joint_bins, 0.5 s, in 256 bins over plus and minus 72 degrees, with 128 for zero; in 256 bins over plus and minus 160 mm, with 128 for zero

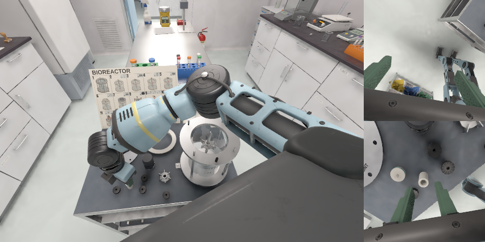R joints 106 0 -113 84 89 -66 138, 428 56 75, 0 0 -100, -80 -60 0, 36. L joints 128 87 -78 126 -70 113 -136, 308 411 386, 0 0 -100, 0 -100 0, 110. Torso joints 462. Base. Head -26 47. Camera 149 -35 619, 61 -30 -74, -44 -90 0

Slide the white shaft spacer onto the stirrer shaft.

120 126 125 121 123 132 126 83 128 128 128 128 128 128 128 255 128 128 128 128 128 128
